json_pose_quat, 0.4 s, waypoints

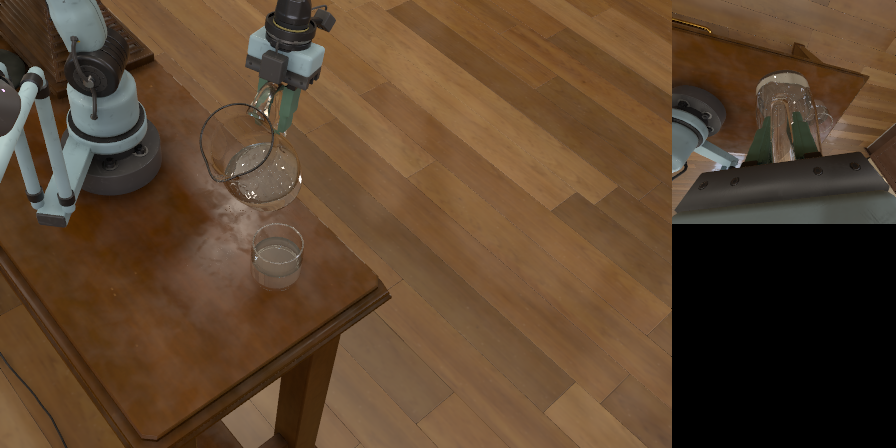R 267 -44 187, -8 -22 -97, 93 -36 0, 25. Camera 323 -858 947, 5 64 -77, 99 6 12
{"arm": {"position": [0.267, -0.044, 0.187], "rotation": [0.068, 0.818, 0.563, -0.095], "gripper": 0.025}}

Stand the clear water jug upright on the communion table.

{"arm": {"position": [0.201, -0.059, 0.158], "rotation": [0.196, 0.735, 0.605, -0.234], "gripper": 0.000}}
